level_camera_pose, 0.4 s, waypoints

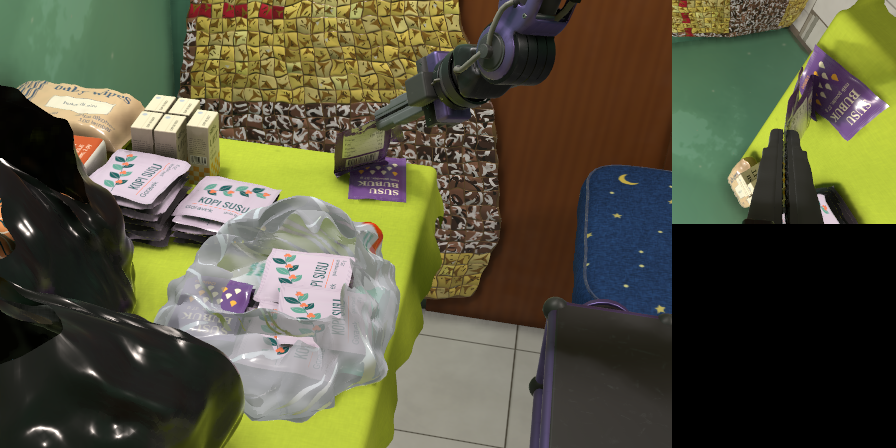R 85 620 1186, -51 64 57, 17 73 -66, 2. Camera 724, 2 55 84, 100 -3 0
R521655547449564557517573434002

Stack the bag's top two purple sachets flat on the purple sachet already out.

R515656539428566524548571449004
